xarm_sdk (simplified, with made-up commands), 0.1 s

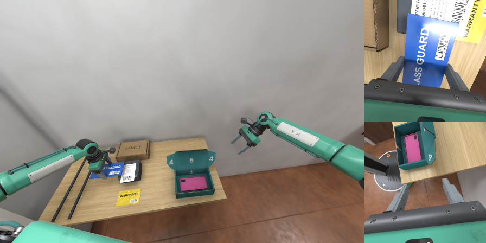R 639 -205 241, -22 53 -82, 96 26 -9, 72. L 452 515 110, 3 -8 -100, -96 -29 0, 85. Base. Head 10 39. Camera 140 16 796, 76 13 -63, 17 -99 0
right.set_servo_cartesian([638.8, -204.5, 240.9, -173.8, -34.4, 101.4])
right.set_gripper_position(554)
left.set_servo_cartesian([452.3, 515.5, 110.5, -179.9, -5.1, -73.2])
left.set_gripper_position(660)
base.move(0.0, 0.0, 0.0)
head.move(9.6, 39.0)

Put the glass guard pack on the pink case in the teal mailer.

right.set_servo_cartesian([638.9, -204.7, 240.8, -173.8, -34.4, 101.4])
left.set_servo_cartesian([448.6, 454.7, 110.5, -179.5, -5.1, -73.7])
left.set_gripper_position(638)
base.move(0.0, 0.1, 0.0)
head.move(9.7, 39.1)
